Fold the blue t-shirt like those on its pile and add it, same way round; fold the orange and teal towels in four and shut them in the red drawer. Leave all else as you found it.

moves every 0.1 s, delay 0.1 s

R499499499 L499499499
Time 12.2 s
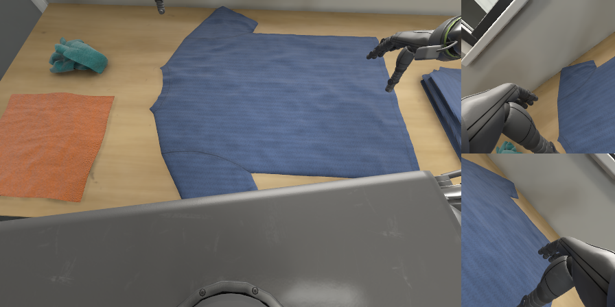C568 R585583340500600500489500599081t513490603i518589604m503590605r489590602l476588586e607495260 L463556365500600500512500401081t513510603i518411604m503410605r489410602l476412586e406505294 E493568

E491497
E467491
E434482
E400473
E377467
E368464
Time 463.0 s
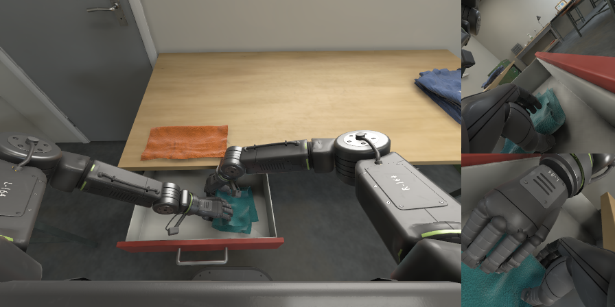C554 R489659324526596500404526501046t513510605i517568605m503568605r489569603l477571592e564578308 L489659302526596500404526501045t513490605i518432605m504432605r490431602l477430592e403570300 E500554

hold
hold
hold
R499491499500500502500t500495500i500505500m500505500r500505500l500505500 L501492499500500502500t500505500i500495500m500495500r500494500l500497500
R498482498500500504500l500504500 L500482499500501504500
R498469498500500506500m500505500 L499469499500501506500
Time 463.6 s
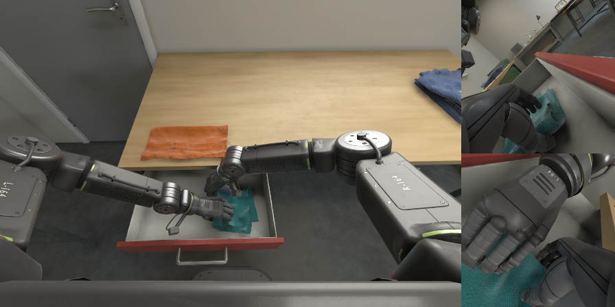C554 R489658324525597500403525501050t513508605i517571606m503570605r489571603l477574592e565578308 L489658302525597500403525501050t513492605i518430606m504429605r490429602l477428592e403570300 E500554

R499460497500500508500m500502500l500501500 L496460498500501508500i500498500r500499500
R501457498500500508500e521480502 L488457499500500508500
R502458497500500508500 L479458500500500507500
R503463498500500506500 L471463500499500506500
R504468498500500505500e511490500 L465468501500500505500e498434504
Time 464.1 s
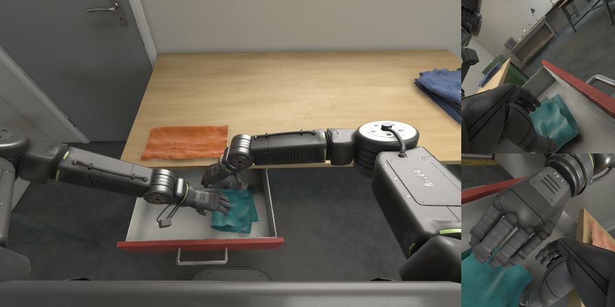C554 R488643323516599500401516501055t513505605i517573605m503573605r489573603l477576592e572572308 L484643303516599500401516501055t513495605i518427606m504427605r490426602l477427592e396560299 E500554

R505473498e513489499 L463473503500500504500e484454488
R505476497500500503500e512489499 L463476504500500504500e469480471
R504477498500500503500e512488499 L464477504499500503500e460501457
R503476498500500503500 L463476503499501503500e458510449
R502475499500500504500 L461475508e463514448
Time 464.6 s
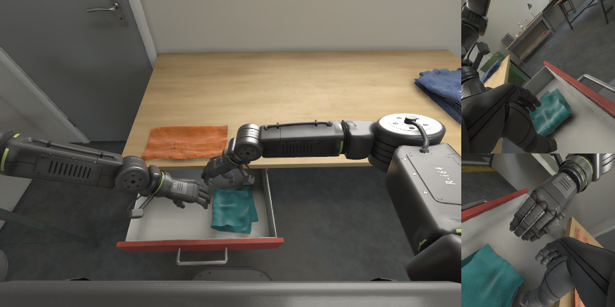C554 R490632323510599500401510501056t513505605i517573605m503573605r489573603l477576592e577567308 L469632305510599500401510501055t513495605i518427606m504427605r490426602l477427592e388545292 E500554

R502474501500500504500 L461474513500500503500e470512452
R501475503500500504500 L461475518500500503500e478507461
R500476506500500504500 L463476523500500503500
R499478508 L464478527500500503500
R498479510499500503500 L467479530
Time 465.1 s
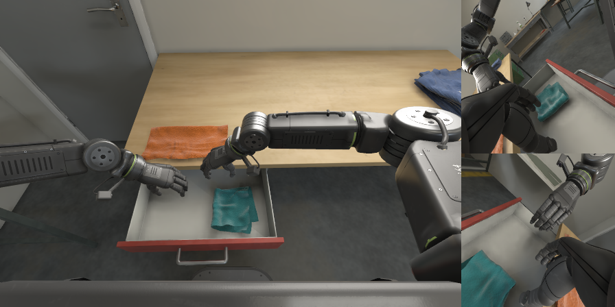C554 R490622324505600500400505501056t513505605i517573605m503573605r489573603l477576592e581563308 L454623311507600500400507502055t513495605i518427606m504427605r490426602l477427592e375549274 E500554

R497480511500500503500 L468480533500500502500
R497481512500500504500 L469481535500500502500
R497483511 L473483533500500502500
R497486509500500503500 L478486527500500502500
R498490506 L485490519
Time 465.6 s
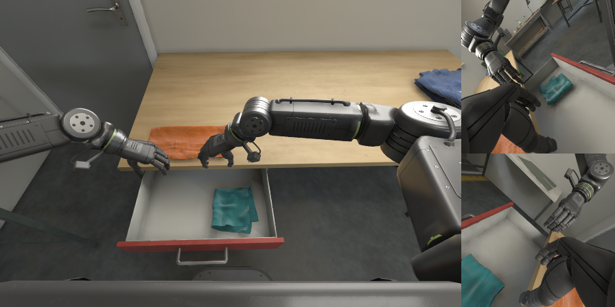C554 R488615329501600500400501501056t513505605i517573605m503573605r489573603l477576592e581560308 L441615325505600499400505502055t513495605i518427606m504427605r490426602l477427592e374547272 E500554

hold
L497497504
hold
hold
hold
R500500502 L500499507
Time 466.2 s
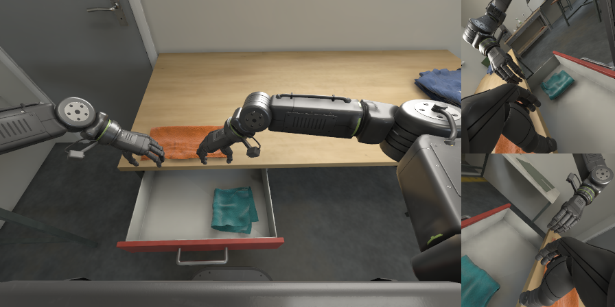C554 R488613330500600500400500501056t513505605i517573605m503573605r489573603l477576592e581560308 L438613329504600499400504502055t513495605i518427606m504427605r490426602l477427592e375547273 E500554

R500500504 L499499516
R498500508500499500500 L499500530500499501500e512498524
R497501512 L499500540e518498532
R495501514 L500501547501499502500e522499536
R493502516500499500500 L500501550e525501538
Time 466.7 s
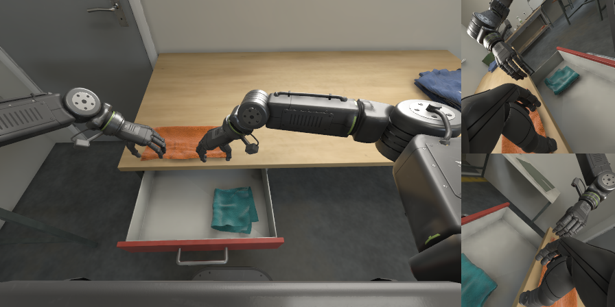C554 R487614333500600500400500501056t513505605i517573605m503573605r489573603l477576592e579560309 L437614338503600499400503501055t513495605i518427606m504427605r490426602l477427592e378547279 E500554

R491502517 L502501550501499502500
R489502518 L503501550
R487502519500499500500 L506501550501498501500
R485503520 L508502550
R481503521501499501500 L511503550
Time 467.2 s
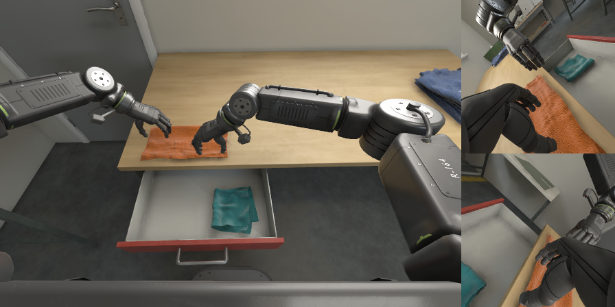C554 R483614341500600499400500499056t513505605i517573605m503573605r489573603l477576592e573561311 L438614359502600499400502500055t513495605i518427606m504427605r490426602l477427592e389548294 E500554

R476504522501499501500 L515504548501499501500e552512538
R470506522501499501500 L522505542
R464507521501499501500 L528507534501498501500
R458509518501499501500 L535509524
R456510514501499501500e443505500 L538511514
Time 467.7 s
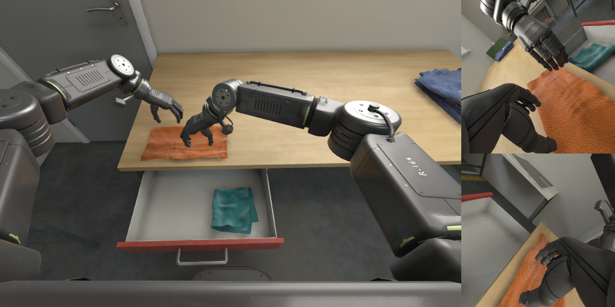C554 R471617350499600499400499498056t513505605i517573605m503573605r489573603l477576592e559564313 L445617376501600499400501498055t513495605i518427606m504427605r490426602l477427592e408553307 E500554

R460510508 L536510507
R468508504 L530508503
R480505500 L519505501
L511502500
hold
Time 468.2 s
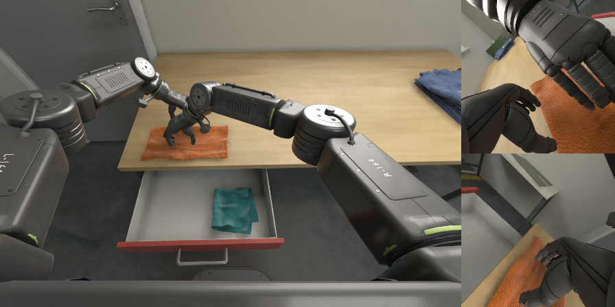C554 R458621353499600500400499497056t513505605i517573605m503573605r489573603l477576592e541566313 L457621379501600500400501497055t513495605i518427606m504427605r490426602l477427592e419557312 E500554

L502499498
hold
hold
R501499499
hold
hold
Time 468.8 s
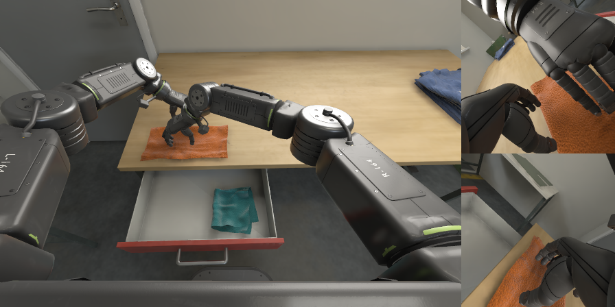C554 R457621353499600500400499497056t513505605i517573605m503573605r489573603l477576592e540566312 L458621380501600500400501497055t513495605i518427606m504427605r490426602l477427592e420557312 E500554

hold
L501498497
hold
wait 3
R501503499 L501503498
R501507499 L501507498
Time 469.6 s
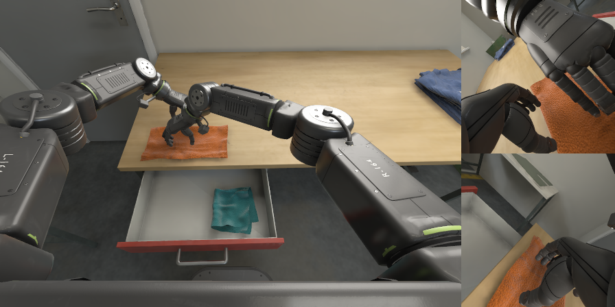C554 R457621353499600500400499497056t513505605i517573605m503573605r489573603l477576592e540566312 L457621379501600500400501497055t513495605i518427606m504427605r490426602l477427592e419557312 E500554

R501512499 L502513498
R501517499 L502517498
R501520499500501500500 L502520497
R501521498 L502521497
R501518498 L501518497501501500500
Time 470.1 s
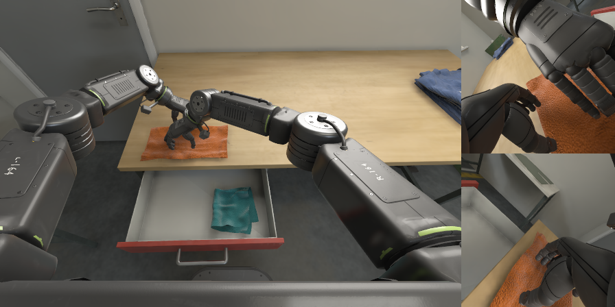C554 R457627353499600500400499497056t513505605i517573605m503573605r489573603l477576592e538569311 L458627379501600500400501497055t513495605i518427606m504427605r490426602l477427592e421560312 E500554

R501514498 L501514497
R501508499 L501508497
hold
hold
L501500498
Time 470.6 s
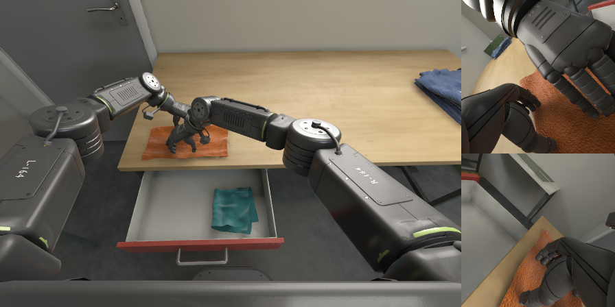C554 R457632353499600500400499498056t513505605i517573605m503573605r489573603l477576592e537572310 L458632379501600500400501498055t513495605i518427606m504427605r490426602l477427592e424564312 E500554

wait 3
Lm499499501
hold
hold
R502499498
hold
hold
Lm501501499
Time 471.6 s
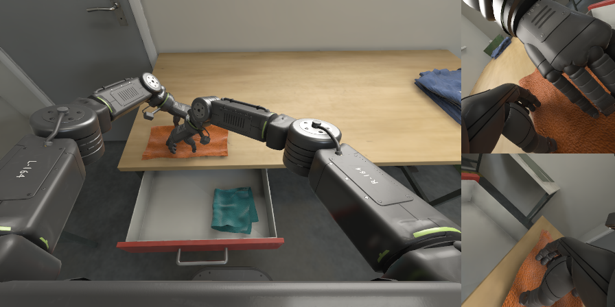C554 R457632353499600500400499498056t513505605i517573605m503573605r489573603l477576592e537572310 L458632379501600501400501498056t513495605i518427606m503426606r490426602l477427592e424564312 E500554

hold
hold
hold
R501500499 L501500498
R501501499 L501502498
R501502498 L501503498
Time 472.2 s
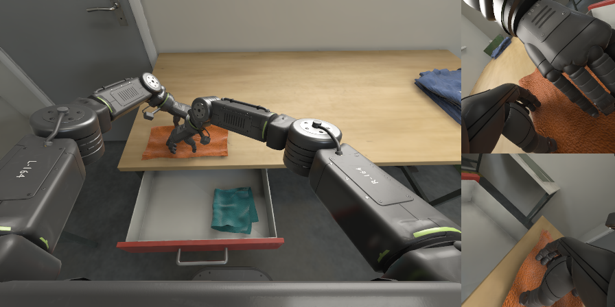C554 R457632353499600500400499498056t513505605i517573605m503573605r489573603l477576592e537572310 L458632379501600501400501498055t513495605i518427606m504427605r490426602l477427592e424564312 E500554

R501502498 L501504498
R501503498 L501504498
R501503499 L501504497
R501503499 L501505497
L501504498m499499501
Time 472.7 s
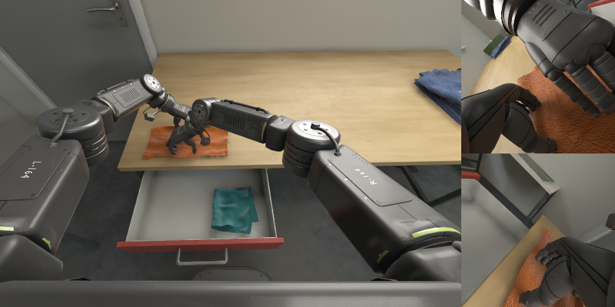C554 R457633353499600500400499498055t512505605i517573605m503573605r489573603l477576592e536573310 L458633379501600501400501498056t512495605i518427606m504427605r490426602l477427592e425565312 E500554

hold
L501503498
hold
Ri501500500
R501503499 Lm500498501
Rt501499500
R501502499 Lm500498500
Rm501500500 Lt501499500
Lm500497500
hold
Ri500501500
Lm499498501
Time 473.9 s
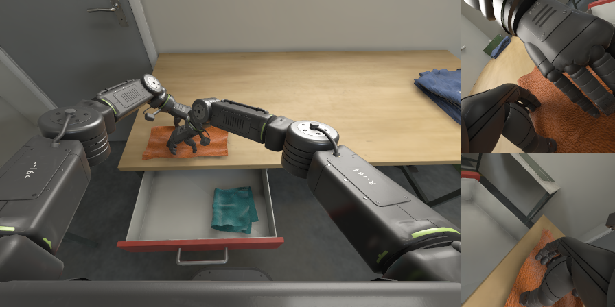C554 R457633354499600500400499498056t513505604i518574605m504574605r489573603l477576592e536573310 L458633380501600501400501498056t512495604i518426606m503427605r490426602l477427592e426566313 E500554

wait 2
Rt500505500i500496500m499495500r500495500l500495500 Lt501494500i500504500m500504500r500505500l500505500
R501503499 Lt500494500m500505500
Ri500495500l500496500 L501504498i500504500r500505500l500505500
Rt500505500i500495500m500495500r500495500l500496500 Lt500494500i500504500m500505500r500505500l500505500
R500502499t500505500i500495500m500495500r500495500l500495500 L500503498i500505500m500505500r500505500l500505500
Rt500505500i500495500m500495500r500495500 Lm500505500r500505500l500505500
